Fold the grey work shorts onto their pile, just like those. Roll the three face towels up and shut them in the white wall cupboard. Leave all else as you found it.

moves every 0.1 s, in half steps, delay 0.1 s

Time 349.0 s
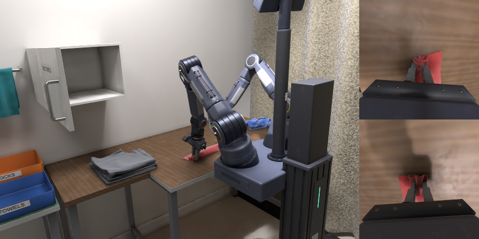C517 R553666645490599511562514423017e601542636 L510666604489598517443480580017e509536567

R510498491492498492497 L500500494488494493500
R514496484484496486500 L503498489479492485500
R516494481481496482497 L506494484474490480500
R516492481480496481500 L508492483471488479497
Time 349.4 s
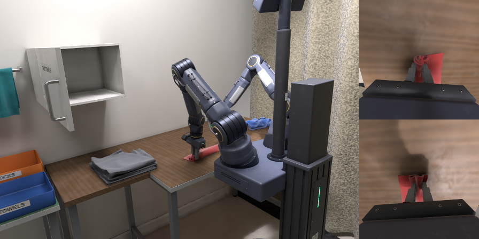C517 R555665643498600502564503424015e604545638 L511666603496600505438494578016e498540562

R516490483478496479497 L508492485471490479500
R513490486476498480500 L509492487471494479497
R511490489476500480497 L505490488473498478500
R511490487473502478500 L504490491473502476497
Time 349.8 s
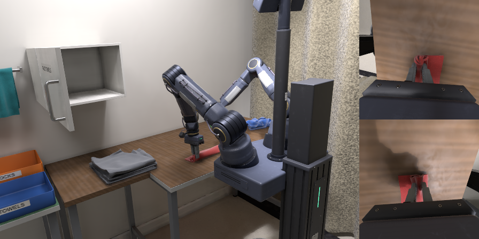C517 R557664640513598486565481426014e605550642 L512664601512598485435519574015e489547560

R509488487473504478497 L502488493473504478500
R509488489473506478500 L505488495471504479497
R508488490473504478500 L503488495471502479500
R508488490473504476497 L501488496473502476497
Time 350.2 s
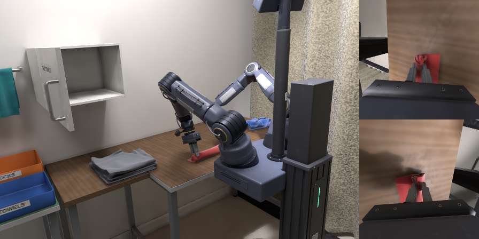C517 R559661638527591467558458430013e602557645 L513662600526591467442542570014e485556563

R506490490473504476500 L501490496473504476500
R506492492473504478500 L499492498473504478500
R503496497474502480500 L499496502474502480500
R501498504476500482500 L495498505476500482500
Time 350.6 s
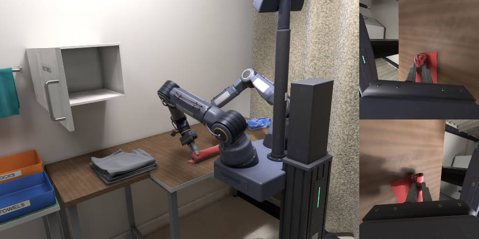C517 R560660637539578450548437439013e596566647 L512660600539578451452563561013e484566568

R494502510479500483500 L492502510477500483500
R490504515479500483500 L489504513479502485497
R486506518479500483497 L488506516479502485500
R486506518484500486500 L488506516482500486500
